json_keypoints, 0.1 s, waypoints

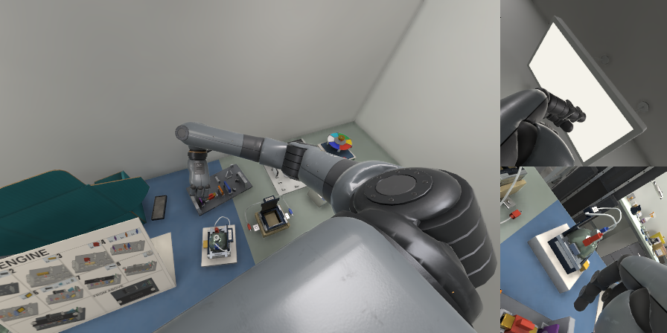R 492 -39 956, 2 33 -94, -97 24 6, 20, tips 17 21 123, 26 72 125, 6 43 74, -13 40 67. L 369 299 1713, 26 -60 76, -39 -78 -48, 96, tips 17 13 122, 29 -106 123, 6 -107 125, -18 -107 121. Base. Head -30 54. Camera 114 -35 1575, 51 -29 -81, -50 -87 0
{"right": {"points": [489.7, -78.1, 1069.4, 511.4, -43.3, 954.8, 472.3, -33.8, 957.4], "thumb": [16.9, 20.9, 123.1], "index": [25.8, 72.1, 124.7], "middle": [5.6, 43.3, 74.4], "ring": [-13.1, 40.2, 66.5]}, "left": {"points": [337.4, 371.3, 1622.5, 345.8, 253.9, 1685.1, 391.6, 344.4, 1741.3], "thumb": [16.9, 12.6, 122.0], "index": [29.1, -106.0, 123.5], "middle": [5.6, -106.9, 124.6], "ring": [-18.0, -107.0, 121.0]}, "base": [0.0, 0.0, 0.000], "head": [-0.524, 0.944]}

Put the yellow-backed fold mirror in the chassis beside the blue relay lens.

{"right": {"points": [467.3, -124.3, 1080.0, 505.5, -93.6, 968.7, 471.0, -74.6, 969.1], "thumb": [16.0, 20.8, 123.2], "index": [25.5, 71.3, 124.7], "middle": [5.6, 43.3, 74.5], "ring": [-13.1, 39.9, 66.5]}, "left": {"points": [336.1, 370.4, 1622.8, 344.9, 252.8, 1684.9, 391.3, 343.1, 1741.0]}, "base": [0.3, 0.0, 0.000], "head": [-0.516, 0.940]}
